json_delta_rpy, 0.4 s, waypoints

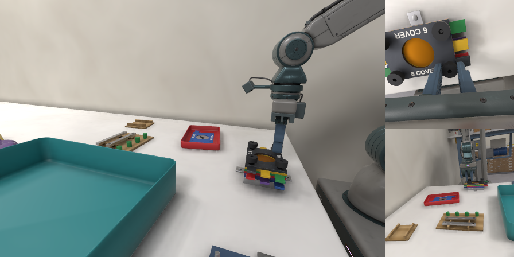R 334 36 64, -1 0 -100, -13 -99 0, 24. Base. Camera 416 521 231, 28 -92 -28, -96 -29 2

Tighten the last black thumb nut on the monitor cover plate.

{"arm": {"position": {"x": -0.1, "y": 0.1, "z": -0.1}, "rotation": {"roll": -0.5, "pitch": -0.6, "yaw": -51.6}, "grip": 0.15}}
